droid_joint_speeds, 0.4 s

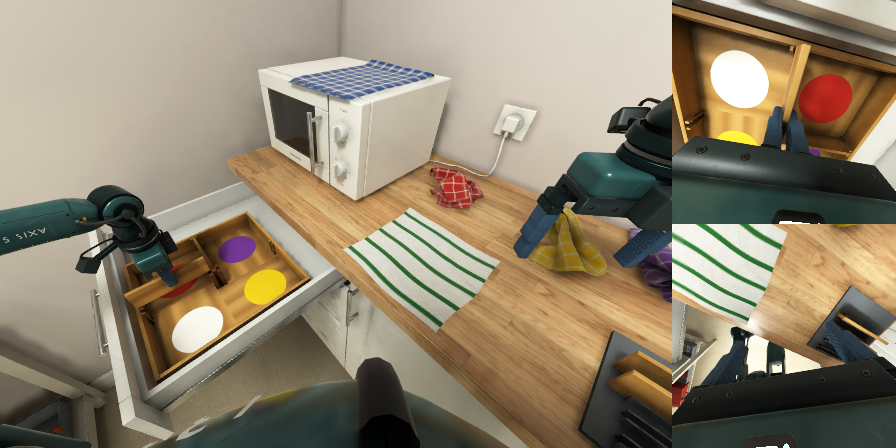R joints 111 63 -87 120 -71 104 -121, 361 -255 348, 0 -1 -100, 1 -100 1, 110. L joints 79 80 -97 103 -96 73 -18, 393 433 110, 0 0 -100, 66 75 0, 7. Torso joints 408. Base. Head 8 42. Camera 112 12 582, 73 10 -67, 14 -99 0

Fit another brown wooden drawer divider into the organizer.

[0.00, 0.00, 0.00, 0.00, 0.00, 0.00, 0.00, 0.00, -0.05, -0.03, -0.02, -0.03, -0.02, -0.07, 0.01, 1.00, 0.000, 0.000, 0.000, 0.000, 0.00, 0.00]
